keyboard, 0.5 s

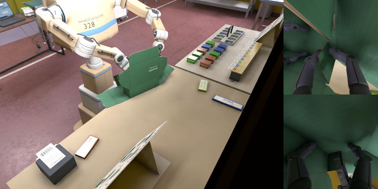R -3 813 1084, 53 84 11, -19 0 98, 90, tips 0 -50 146, 0 56 146. L 78 809 1134, -13 94 -33, 79 30 53, 0, tips 0 2 142, 0 -11 147. Base. Camera 831, 0 64 77, 100 1 0

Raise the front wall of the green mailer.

R> s15 q10 thumb 0 -3 0 index 0 -3 0 L> a10 r1 s2 q10
